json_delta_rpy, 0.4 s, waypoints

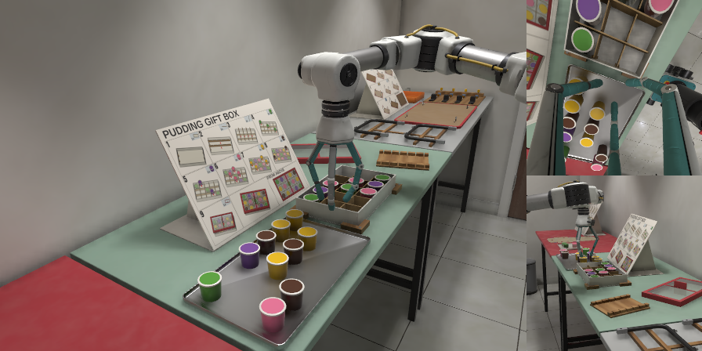R 510 -80 85, 0 0 -100, -97 23 0, 51, tips 0 -32 199, 28 16 200, -28 16 199. Base. Camera 204 710 482, 50 -79 -37, -85 -52 -4

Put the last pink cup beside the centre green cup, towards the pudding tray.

{"arm": {"position": {"x": -16.4, "y": 167.9, "z": 0.1}, "rotation": {"roll": 0.3, "pitch": 0.1, "yaw": -7.2}, "thumb": {"thumb_x": 0.0, "thumb_y": -0.1, "thumb_z": 0.0}, "index": {"index_x": 0.2, "index_y": 0.0, "index_z": 0.0}, "middle": {"middle_x": -0.2, "middle_y": 0.0, "middle_z": 0.0}}, "base": {"forward": 0.0, "left": -0.2, "turn_left": 0.0}}
